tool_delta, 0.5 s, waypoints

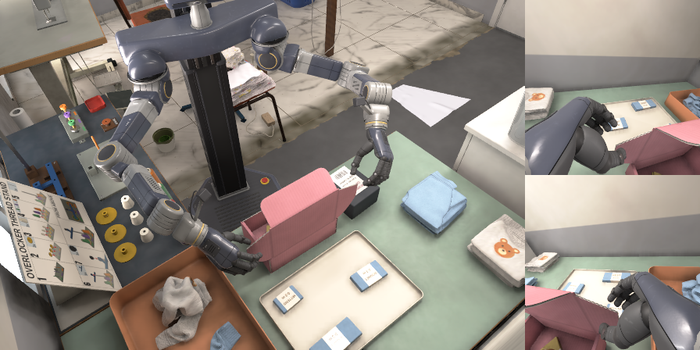R -99 880 510, 61 71 36, 51 0 -86, 36, tips 15 21 124, 21 73 126, 4 72 125, -13 73 122, -28 75 109. L 207 842 704, -55 73 -41, -57 3 82, 36, tips 15 -21 124, 21 -72 125, 4 -72 125, -12 -73 122, -28 -75 110. Base. Camera 1077, -6 76 65, 100 8 0

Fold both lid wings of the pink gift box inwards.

R500500500500500500499t500500500i500500499m500500500r500499500l500499500 L486505499498503498501t500500500i500500500m500501500r500500500l500500500 B500500500
